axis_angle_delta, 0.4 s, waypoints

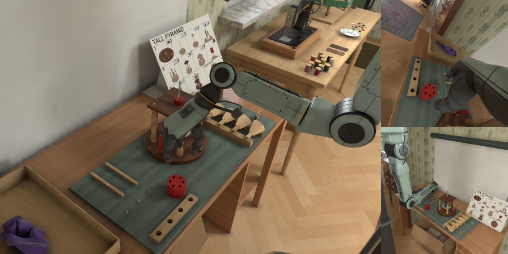R 476 227 150, -1 1 -100, 37 93 1, 44, tips 19 13 149, 19 99 151, 8 53 89, -13 48 79. Base. Camera 30 777 821, 48 -62 -62, -75 -66 8

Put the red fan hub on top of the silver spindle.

position: -0.8 1.9 -5.7; rotation: 0.06 -0.05 -1.00 9.6; gripper: 4.7; thumb: 0.0 -0.2 0.0; index: 0.0 0.2 0.0; middle: 0.0 -0.1 -0.1; ring: 0.0 0.0 -0.1
base: 0.0 0.0 0.0
